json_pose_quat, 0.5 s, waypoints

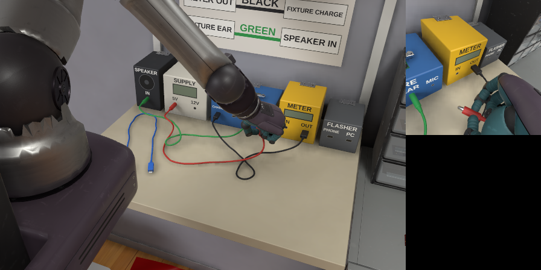R 538 -222 58, 33 16 -93, 42 -91 -1, 0, tips 17 36 106, 19 56 108, 7 45 63, -10 43 56, -22 42 51. Base. Camera -256 -306 579, 80 23 -55, 28 -96 1
{"arm": {"position": [0.538, -0.222, 0.058], "rotation": [0.046, -0.959, -0.213, -0.181], "gripper": 0.000, "thumb": [0.017, 0.036, 0.106], "index": [0.019, 0.056, 0.108], "middle": [0.007, 0.045, 0.063], "ring": [-0.010, 0.043, 0.056], "little": [-0.022, 0.042, 0.051]}, "base": [0.000, 0.000, 0.000]}

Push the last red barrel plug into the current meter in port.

{"arm": {"position": [0.583, -0.270, 0.032], "rotation": [-0.001, -0.983, 0.016, -0.184], "thumb": [0.020, 0.050, 0.098], "index": [0.022, 0.043, 0.099], "ring": [-0.011, 0.043, 0.056], "little": [-0.021, 0.042, 0.051]}}
